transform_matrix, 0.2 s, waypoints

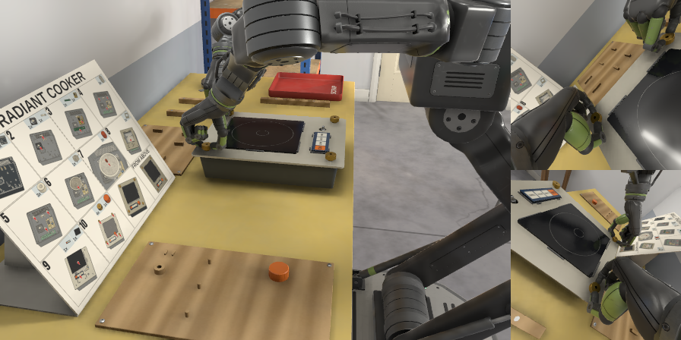R 508 -106 66, 0 -1 -100, -7 100 -1, 7, tips 17 31 106, 18 63 108, 7 45 65, -10 41 59, -21 41 53. L 506 107 65, 0 1 -100, -96 28 1, 8, tips 19 -31 106, 18 -62 108, 6 -44 64, -10 -42 57, -22 -41 52. Base. Camera 230 984 506, 16 -87 -47, -98 -18 0
right matrix: -0.997 -0.072 -0.004 0.508 -0.072 0.997 -0.008 -0.106 0.005 -0.008 -1.000 0.066; gripper: 0.007; thumb: 0.017 0.031 0.106; index: 0.018 0.063 0.108; middle: 0.007 0.045 0.065; ring: -0.010 0.041 0.059; little: -0.021 0.041 0.053
left matrix: -0.276 -0.961 -0.005 0.506 -0.961 0.276 0.008 0.107 -0.006 0.007 -1.000 0.065; gripper: 0.008; thumb: 0.019 -0.031 0.106; index: 0.018 -0.062 0.108; middle: 0.006 -0.044 0.064; ring: -0.010 -0.042 0.057; little: -0.022 -0.041 0.052
base: 0.000 0.000 0.000

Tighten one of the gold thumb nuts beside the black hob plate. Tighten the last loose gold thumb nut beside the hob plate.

right matrix: -0.973 0.232 -0.003 0.508 0.232 0.973 -0.006 -0.107 0.002 -0.007 -1.000 0.066; gripper: 0.004; thumb: 0.018 0.033 0.105; index: 0.018 0.060 0.107; middle: 0.007 0.044 0.065; ring: -0.010 0.042 0.059; little: -0.021 0.040 0.053
left matrix: -0.549 -0.836 -0.012 0.506 -0.836 0.549 0.000 0.106 0.007 0.010 -1.000 0.065; gripper: 0.000; thumb: 0.017 -0.032 0.105; index: 0.019 -0.057 0.106; little: -0.021 -0.041 0.053
